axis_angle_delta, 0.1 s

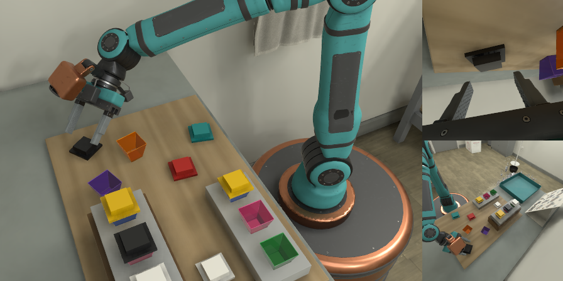R 748 -128 59, 64 48 -60, -60 80 0, 69. Camera 772 639 755, -30 -63 -71, -91 42 1

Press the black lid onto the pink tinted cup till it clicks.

position: 0.0 0.0 -2.2; rotation: 0.68 0.67 -0.29 0.1
